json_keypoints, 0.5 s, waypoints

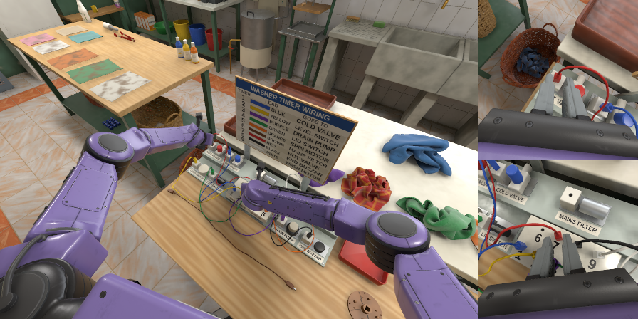R 571 113 102, 61 18 -77, 27 -96 -1, 18. L 742 378 131, 68 4 -73, 6 -100 0, 18. Base. Camera 124 25 800, 62 21 -76, 32 -95 0
{"right": {"points": [498.3, 91.6, 195.1, 566.3, 130.9, 102.4, 576.6, 94.6, 102.2]}, "left": {"points": [660.2, 373.2, 218.7, 743.0, 358.9, 131.0, 741.0, 396.6, 131.1]}, "base": [0.0, 0.0, 0.000]}

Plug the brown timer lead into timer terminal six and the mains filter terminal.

{"right": {"points": [459.8, 58.4, 246.8, 497.9, 84.0, 134.1, 515.3, 47.6, 139.0]}, "left": {"points": [617.1, 383.9, 261.7, 668.0, 378.1, 151.2, 679.0, 415.9, 161.9]}, "base": [-0.2, 0.0, 0.000]}
